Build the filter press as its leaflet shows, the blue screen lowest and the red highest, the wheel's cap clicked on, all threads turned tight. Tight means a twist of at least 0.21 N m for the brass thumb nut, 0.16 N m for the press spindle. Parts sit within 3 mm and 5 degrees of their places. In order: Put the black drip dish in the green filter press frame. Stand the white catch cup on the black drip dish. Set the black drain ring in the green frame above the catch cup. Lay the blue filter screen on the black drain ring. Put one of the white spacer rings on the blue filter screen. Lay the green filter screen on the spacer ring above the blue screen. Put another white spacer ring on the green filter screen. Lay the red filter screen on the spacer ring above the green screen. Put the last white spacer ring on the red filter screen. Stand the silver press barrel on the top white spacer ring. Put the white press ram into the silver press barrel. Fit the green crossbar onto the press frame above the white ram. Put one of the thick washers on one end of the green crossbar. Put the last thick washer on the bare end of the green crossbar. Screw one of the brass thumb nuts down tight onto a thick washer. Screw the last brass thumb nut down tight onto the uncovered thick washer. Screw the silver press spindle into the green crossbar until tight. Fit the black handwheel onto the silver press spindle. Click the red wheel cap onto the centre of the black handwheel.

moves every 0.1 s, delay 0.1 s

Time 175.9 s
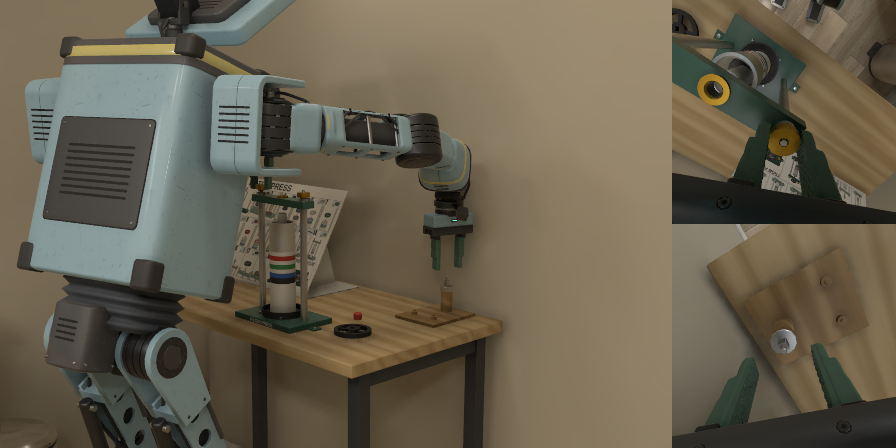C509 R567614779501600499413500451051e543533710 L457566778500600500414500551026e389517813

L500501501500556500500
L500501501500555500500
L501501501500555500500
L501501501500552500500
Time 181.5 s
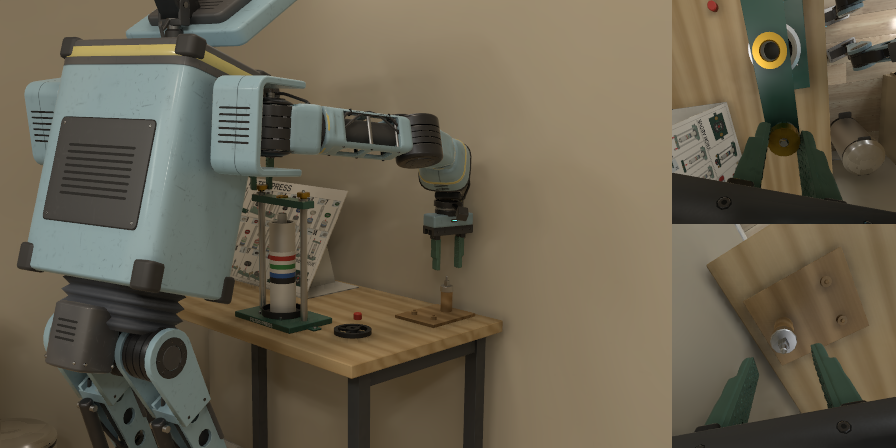C509 R567614779501600499413500451051e543533710 L457567778500600500404500471027e389515813

L500500501501555500500
L500500501501555500500e500501500
L500500501500556500500
L500500501500556501500
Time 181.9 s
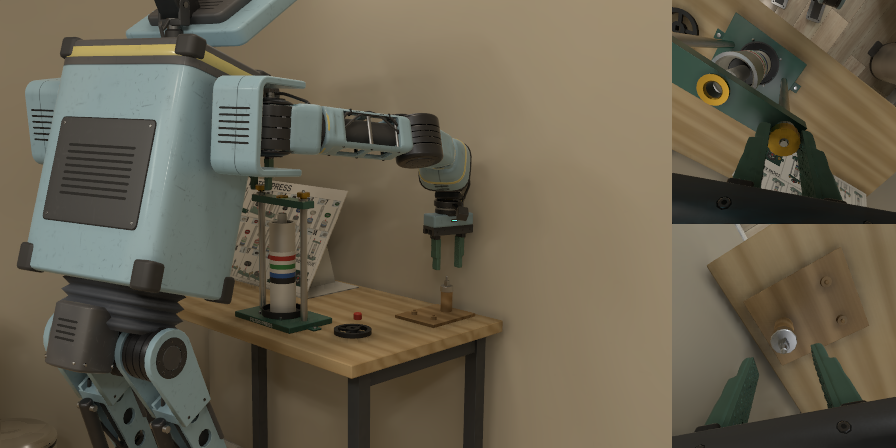C509 R567614779501600499413501451051e543533710 L457567778500600500414500551027e389517813

L500500501501556500500
L500500501500556500500
L500500501500555500500e500500500
L501500501501552500500
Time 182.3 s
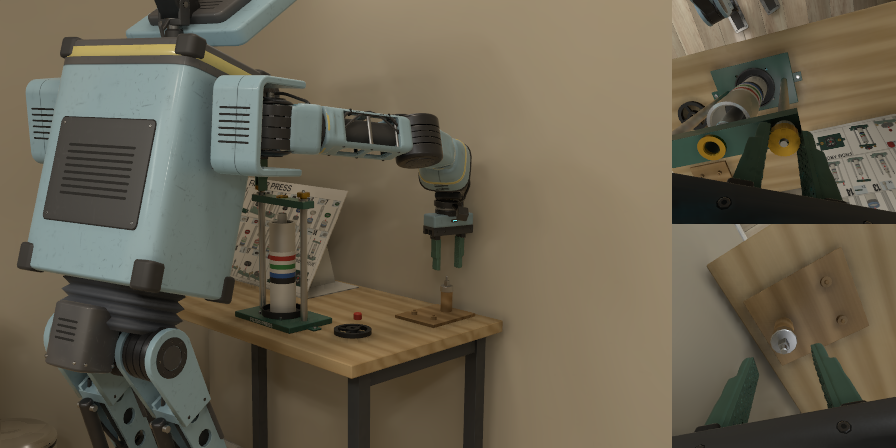C509 R567614779501600499413500451051e543533710 L457567778500600500480500598027e389519814

L501500501501533500500
L500500501500512500500
hold
hold
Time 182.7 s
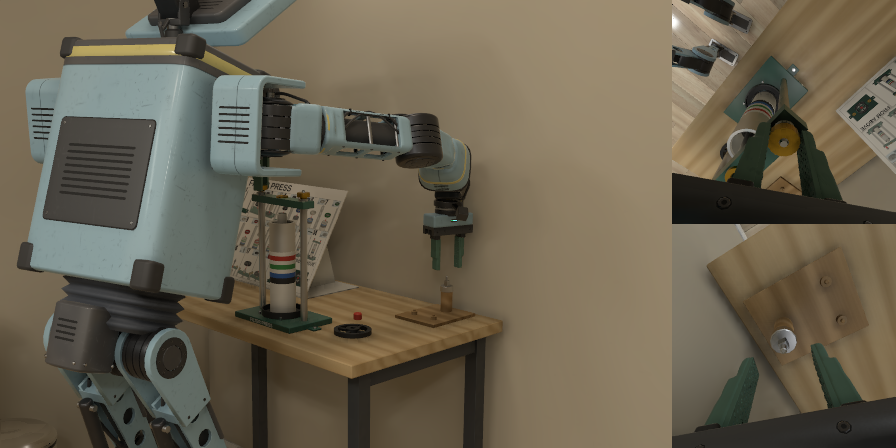C509 R567614779501600499413501451051e543533710 L457567778500600500529500596027e389519813

L500500501501477500510
L500500501501453500500
L500500500500444500500
L500500499500444500500
